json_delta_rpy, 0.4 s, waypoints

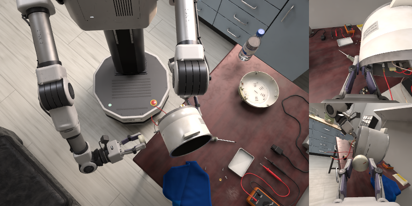R 556 73 152, -33 94 0, 84 29 47, 43. L 459 314 160, 84 33 -43, 38 -92 4, 5. Camera 736 115 1139, -32 3 -95, 6 100 1

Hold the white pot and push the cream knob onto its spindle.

{"right": {"position": {"x": -14.2, "y": 25.1, "z": 11.1}, "rotation": {"roll": 0.1, "pitch": -1.1, "yaw": -0.5}, "grip": 0.35}, "left": {"position": {"x": -0.9, "y": -0.3, "z": 1.1}, "rotation": {"roll": -1.1, "pitch": -1.4, "yaw": 0.0}, "grip": 0.00}}
